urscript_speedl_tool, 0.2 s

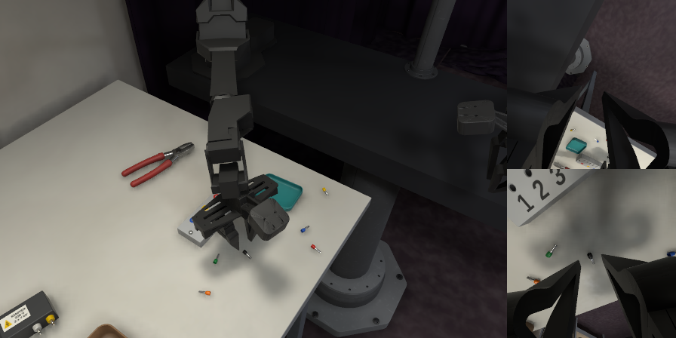R -21 598 405, 12 98 -13, 78 -1 63, 27. L 398 494 452, -8 99 12, -28 9 -96, 27. Camera 1433, 0 71 70, 100 1 0

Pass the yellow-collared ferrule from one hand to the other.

speedl(in_tool([0.000, 0.000, 0.000, 0.00, 0.00, 0.00]), a=5) # right
rq_move(187) # right
speedl(in_tool([0.000, 0.000, 0.000, 0.00, 0.00, 0.00]), a=5) # left
rq_move(151) # left
